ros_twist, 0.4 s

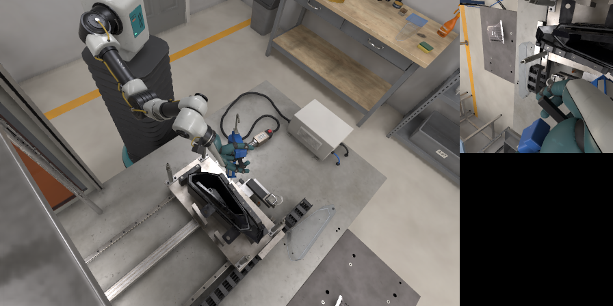R 721 -419 492, 90 44 -4, 15 -39 -91, 66, tips 19 13 125, 22 105 124, 4 84 125, -18 62 117, -34 74 112. Base. Camera 732 -839 1182, -9 50 -86, 93 35 11

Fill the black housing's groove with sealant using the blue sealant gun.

twist: {linear: {x: -0.005, y: 0.010, z: -0.052}, angular: {x: -0.04, y: 0.14, z: -0.05}}
gripper: {position: 0.051}
thumb: {thumb_x: 0.000, thumb_y: 0.000, thumb_z: 0.000}
index: {index_x: 0.000, index_y: 0.000, index_z: 0.000}
middle: {middle_x: 0.000, middle_y: 0.000, middle_z: 0.000}
ring: {ring_x: 0.000, ring_y: 0.000, ring_z: 0.000}
little: {little_x: 0.000, little_y: 0.000, little_z: 0.000}
cmd_vel: {linear: {x: 0.000, y: 0.000}, angular: {z: 0.000}}
